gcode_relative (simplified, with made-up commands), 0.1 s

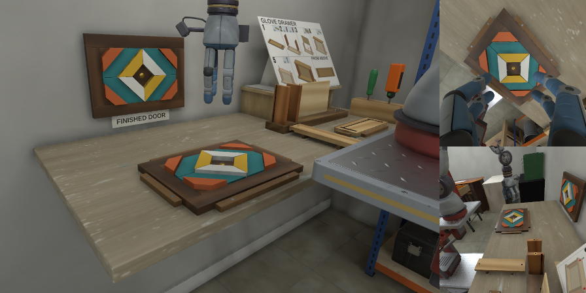R 626 128 182, 0 0 -100, 72 -70 0, 69, tips 18 -43 147, 18 43 147, -18 43 147, -18 -43 146. Camera 158 526 287, 71 -62 -34, -64 -76 4

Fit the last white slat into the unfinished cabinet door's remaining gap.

G91 G1 X0.6 Y0.1 Z0.2 A0.0 B0.0 C0.0 S69.7
